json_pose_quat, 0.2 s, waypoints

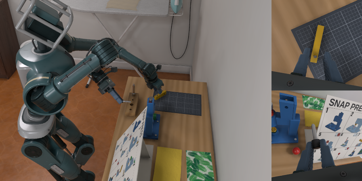R 361 -94 246, 59 -52 -62, -21 -84 50, 15. L 609 194 65, 33 24 -91, 58 -81 0, 29. Base. Camera 297 -1214 1173, 10 79 -61, 99 -12 1
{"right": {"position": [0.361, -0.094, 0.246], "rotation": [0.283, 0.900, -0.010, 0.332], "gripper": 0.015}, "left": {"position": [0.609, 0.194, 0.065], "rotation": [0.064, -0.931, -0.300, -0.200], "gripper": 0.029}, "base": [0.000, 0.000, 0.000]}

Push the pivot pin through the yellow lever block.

{"right": {"position": [0.362, -0.094, 0.247], "rotation": [0.282, 0.899, -0.013, 0.335], "gripper": 0.000}, "left": {"position": [0.611, 0.196, 0.060], "rotation": [0.062, -0.931, -0.298, -0.202]}}
